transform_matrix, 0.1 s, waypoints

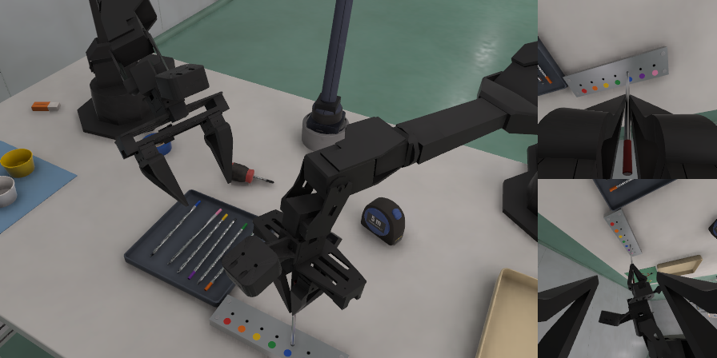R 430 -58 210, 34 61 -72, -87 50 2, 66. L 501 90 108, 18 -8 -98, 48 88 1, 4. Camera 841 185 637, -70 -26 -66, -35 94 0
right matrix: -0.366 -0.867 0.337 0.430 -0.616 0.497 0.611 -0.058 -0.698 0.016 -0.716 0.210; gripper: 0.066
left matrix: -0.861 0.478 0.176 0.501 0.470 0.878 -0.085 0.090 -0.195 0.010 -0.981 0.108; gripper: 0.004

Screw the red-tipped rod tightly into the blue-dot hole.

right matrix: -0.372 -0.866 0.334 0.430 -0.620 0.500 0.605 -0.058 -0.691 0.018 -0.723 0.210
left matrix: -0.431 0.898 0.093 0.499 0.880 0.441 -0.177 0.089 -0.200 0.006 -0.980 0.108; gripper: 0.000
